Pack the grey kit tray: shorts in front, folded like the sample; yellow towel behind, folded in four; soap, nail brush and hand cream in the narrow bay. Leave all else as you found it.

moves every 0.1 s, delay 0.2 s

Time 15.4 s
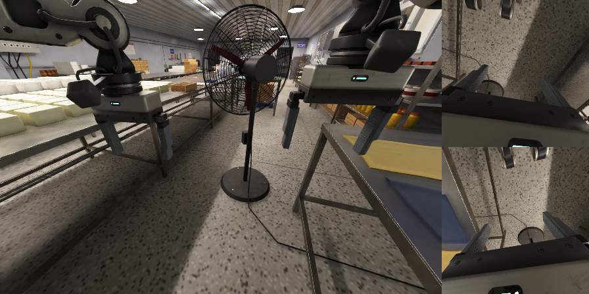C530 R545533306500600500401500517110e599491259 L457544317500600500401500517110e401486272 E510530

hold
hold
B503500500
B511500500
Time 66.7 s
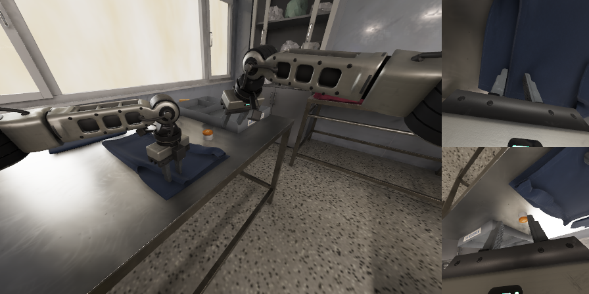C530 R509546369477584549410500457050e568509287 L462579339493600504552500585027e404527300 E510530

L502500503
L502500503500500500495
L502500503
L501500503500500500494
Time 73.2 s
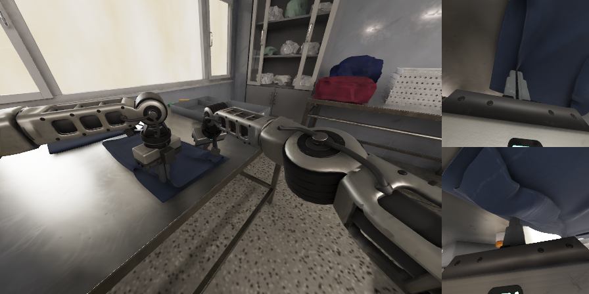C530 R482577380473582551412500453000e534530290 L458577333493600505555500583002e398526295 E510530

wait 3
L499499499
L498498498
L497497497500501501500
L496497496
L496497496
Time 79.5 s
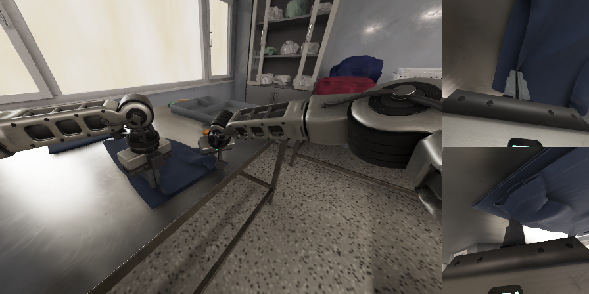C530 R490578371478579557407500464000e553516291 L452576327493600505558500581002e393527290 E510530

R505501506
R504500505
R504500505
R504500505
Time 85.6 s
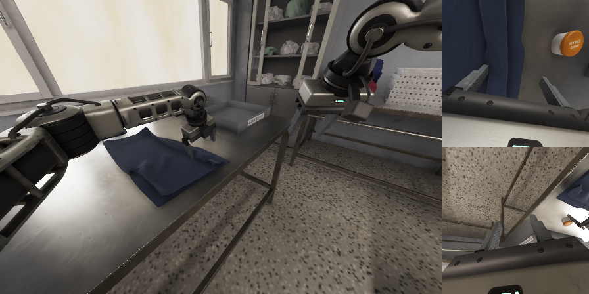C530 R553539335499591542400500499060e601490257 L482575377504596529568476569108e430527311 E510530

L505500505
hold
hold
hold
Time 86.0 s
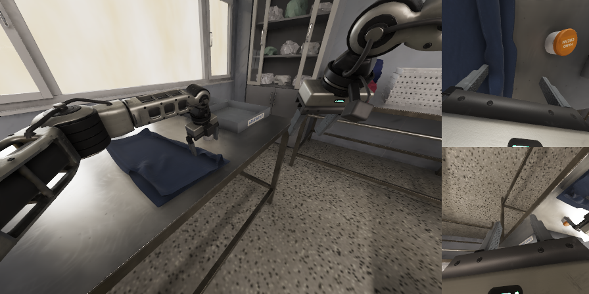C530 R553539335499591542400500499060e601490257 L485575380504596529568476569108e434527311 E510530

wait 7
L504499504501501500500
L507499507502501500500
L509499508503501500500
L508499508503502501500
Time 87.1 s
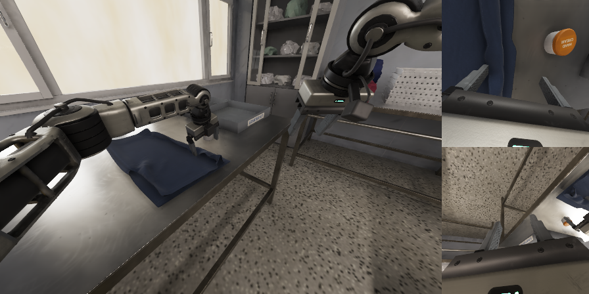C530 R553539335499591542400500499060e601490257 L486574381504595530569476568108e435527312 E510530

L508498508502502501500
L508498508502502501500
L509497508502502501500
L508496508503502501500
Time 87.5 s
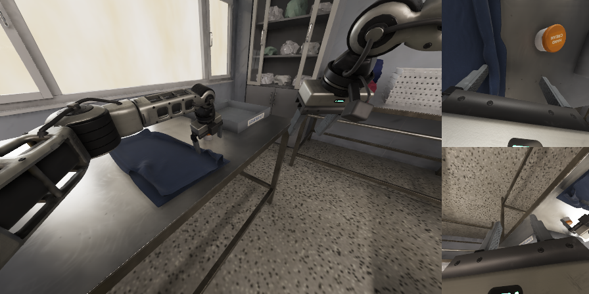C530 R553539335499591542400500499060e601490257 L489574384504594533570474566108e439527312 E510530

L508495509
L508495509503501501500
L508494507503502501500
L506493506
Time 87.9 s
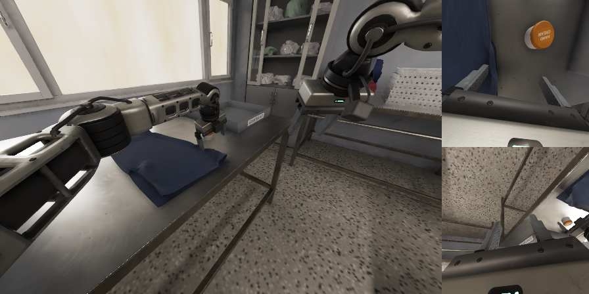C530 R553539335499591542400500499060e601490257 L492572388504593536572473564108e445527312 E510530

L506491505502502500500
L505489504503502501500
L503486503503502501500
L502485502
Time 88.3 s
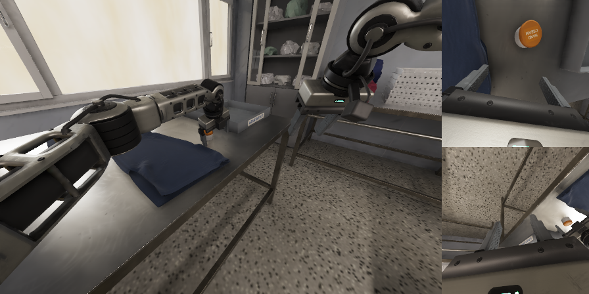C530 R553539335499591542400500499060e601490257 L495569390504592538574472561108e449526312 E510530

L502490501501501500500
L501496500
hold
hold
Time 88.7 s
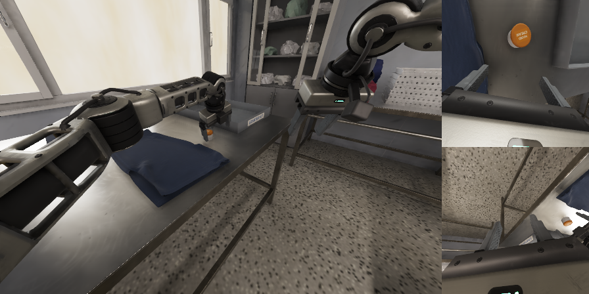C530 R553539335499591542400500499060e601490257 L496564391504591541576471558108e451523312 E510530

R500501501500504500500 L500493500
R500501502499508501500 L500486500
R499501502499510502500 L500480500
R499502502499510503500 L500478500500500500494
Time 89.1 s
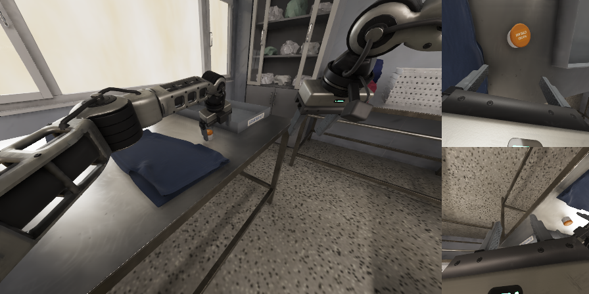C530 R553539335500591542400500501060e600490257 L496563391504591541576471558108e451523311 E510530

R499503503498511504500 L500478499
R499503503498513504503 L500479500
R499503503498514503500 L500484500500499500500
R499503503498514503500 L500489500499498500495
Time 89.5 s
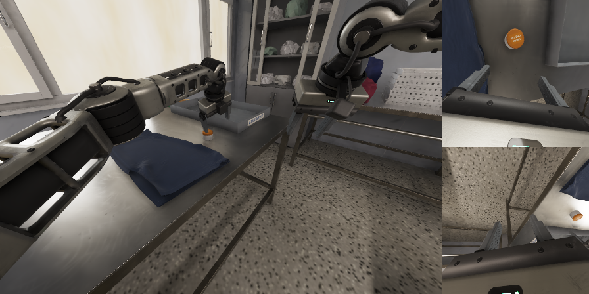C530 R553540336503592540401496516060e598489259 L496554391504591541576470558102e454519310 E510530

R499503503498515504500 L500494499498496499500
R498503503498516504500 L500498497497494498497
R498503504498516504500e489496505 L500499496496492498500
R498503504498516504500 L500500495496491498497
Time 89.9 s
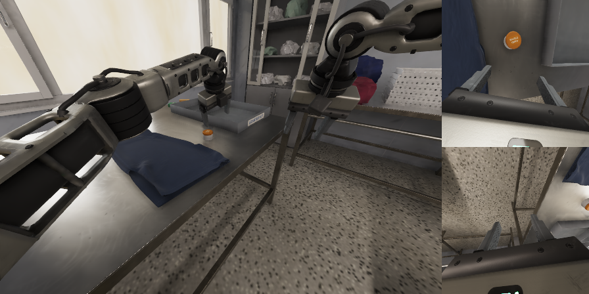C530 R553541337506593536407491537063e595488261 L496549391503592540574471561097e458516309 E510530

R498503503498517505500 L501500492496492499500
R498503503497517505503 L499499491496492498500
R498503504497518505500 L499499489495491498500
R498503504498518505500 L499499488495491498494
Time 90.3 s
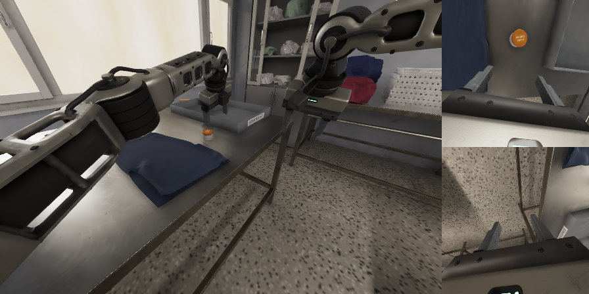C530 R551542339508595531422487561063e589487264 L496549388501594534564473572091e462515308 E510530

R498504503498518504500 L501500486495491498500
R498504503497517504500 L500500485496491498500
R497504504497517505500 L500500483496491498500
R497503504498518505500e490500506 L500500482495492498495
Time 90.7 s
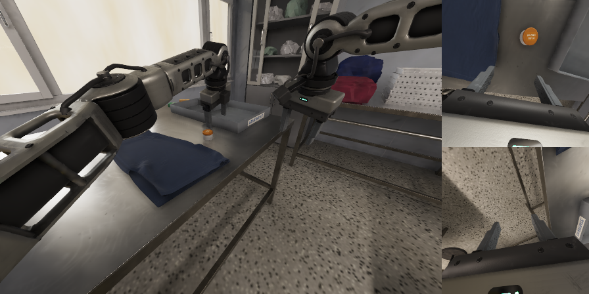C530 R551544340509596526439485578066e587487267 L496548384500596529554476580085e460515308 E510530

R497503504498517504500e490499505 L500500481495492498500
R497503504498517504503 L500500481496492498500
R498504503497516504500 L500500480496492498500
R498503503498516504500 L501500479495492498495
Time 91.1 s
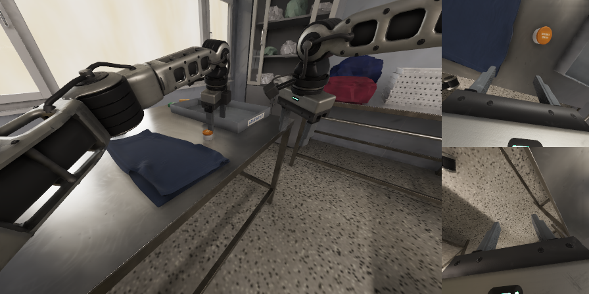C530 R550545342509598520462485591066e582488270 L496548376500597522543480588080e453514309 E510530

R498502503498515504500 L501500479495492498500
R497503503498515504500 L501500480496493499500
R498503503498514504500 L500500481496494499500
R498502503498513503500 L501500481496494498496
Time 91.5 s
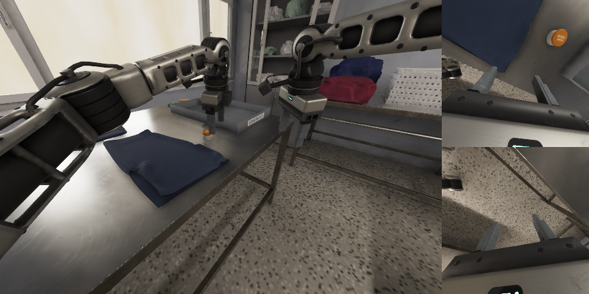C530 R549547343506599514488487598069e579490273 L496548366500599516530485594075e446514310 E510530

R498502503499512503500 L500500481497494498500
R497503502499511503500 L500501483497494499500
R498502502499509503500 L500500484497495499500
R499501502499508502500 L501500486497496499500
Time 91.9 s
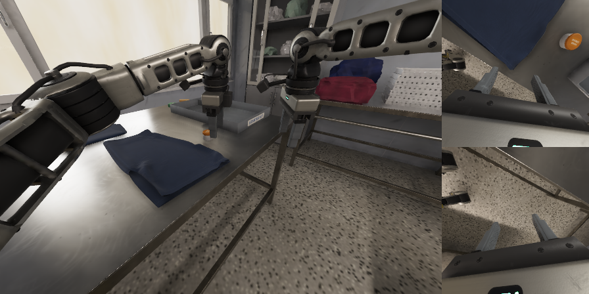C530 R547548345504599511508489599069e578491275 L497548358501599512521488597071e441515310 E510530

R499501501499505501500 L500500492
hold
R500500500
hold
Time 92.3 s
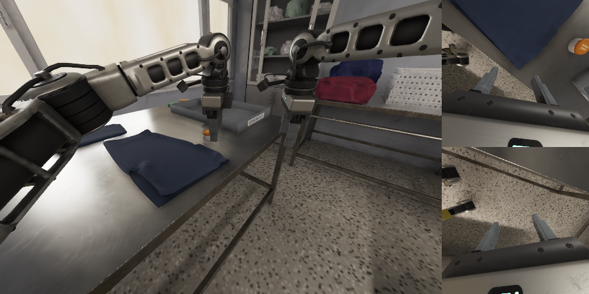C530 R547548345502600509518491598069e577492275 L497548354502600509517491598071e439515309 E510530

hold
B500500493
B500500482
B500500468
R502500500 L501500500 B500500456
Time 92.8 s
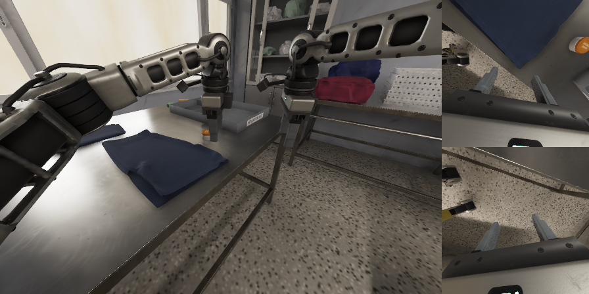C530 R547548345502600509518491598069e577492275 L497548354502600508517492598071e440515309 E510530

L502500500 B500500445
R501500499 B500500437
B500500430
B500500425
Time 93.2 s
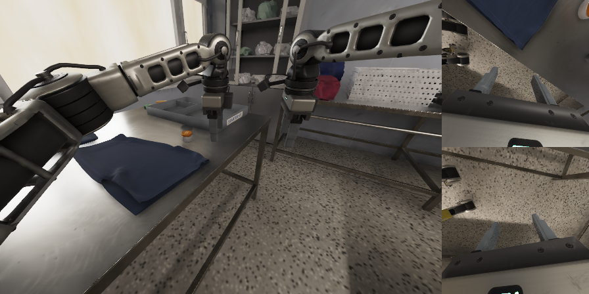C530 R547548345502600509518491598069e577492275 L497548354502600508517492598071e440515309 E510530

R501500500 B500500422
B500500423
B500500425
B500500430
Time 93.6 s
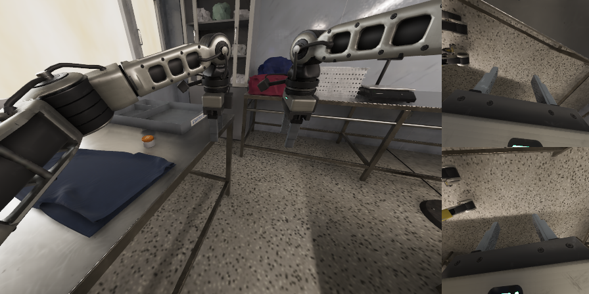C530 R548548345502600509518491598069e576492277 L497548354501600508517492598071e437515308 E510530

B500500437
R499500500 B500500446
B500500457
B500500469
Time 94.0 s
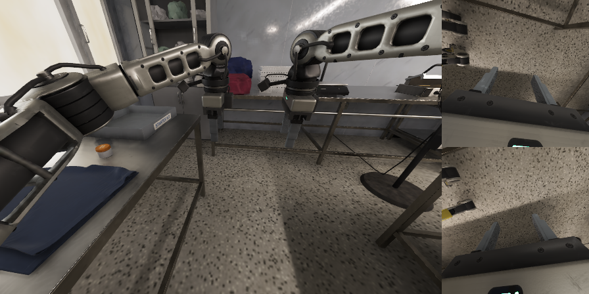C530 R548548345502600509518491598069e576492277 L497548354501600508517492598071e438515308 E510530

R499500500 L499500500 B500500482
B502500494
R498500501 L498500500 B509500504
B520500511
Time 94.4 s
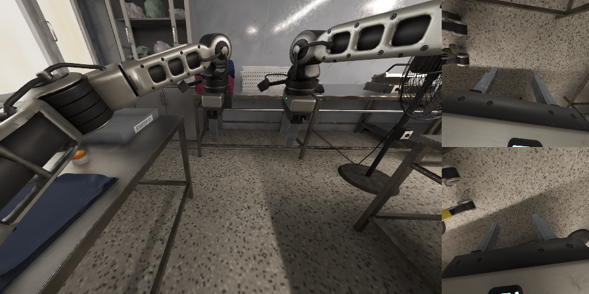C530 R547548345502600509518491598069e577492275 L497548354501600508517492598071e440515309 E510530

B533500516
B544501521
B553501525
B560502528
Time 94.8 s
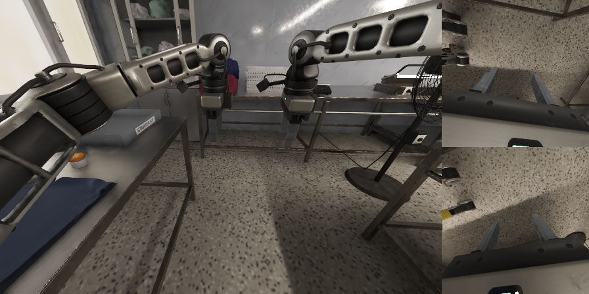C530 R547548345502600509518491598069e577492273 L497548354502600509517491598071e440515308 E510530

B564502530
B566502532
R499500500 L499500500 B566502532
B564502530
